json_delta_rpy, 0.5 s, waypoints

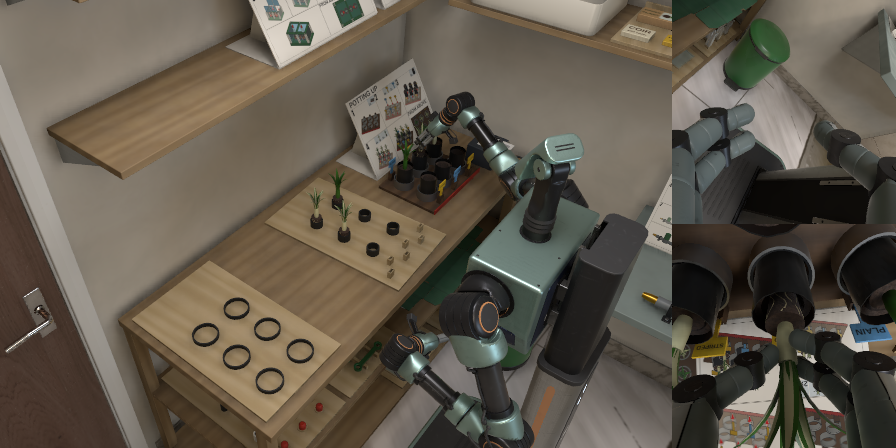R 662 -547 141, 51 0 -86, 5 100 3, 6, tips 0 -11 145, 12 12 146, -12 11 146. L 207 51 14, -8 -84 -53, -73 -31 60, 44, tips 0 31 145, 12 -30 147, -12 -30 147. Base. Camera -242 1081 1409, 46 -58 -67, -78 -62 0

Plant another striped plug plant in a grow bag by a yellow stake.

{"right": {"position": {"x": -0.6, "y": -0.2, "z": -22.4}, "rotation": {"roll": -0.1, "pitch": 0.0, "yaw": -0.1}, "grip": 0.07, "thumb": {"thumb_x": 0.0, "thumb_y": -1.9, "thumb_z": 0.1}, "index": {"index_x": 0.0, "index_y": 1.5, "index_z": 0.0}, "middle": {"middle_x": 0.0, "middle_y": 1.6, "middle_z": 0.0}}, "left": {"position": {"x": -0.3, "y": -0.2, "z": 0.1}, "thumb": {"thumb_x": 0.0, "thumb_y": -0.2, "thumb_z": 0.3}, "index": {"index_x": 0.0, "index_y": -1.0, "index_z": 0.1}, "middle": {"middle_x": 0.0, "middle_y": -1.1, "middle_z": 0.1}}, "base": {"forward": 0.0, "left": 0.1, "turn_left": 0.0}}
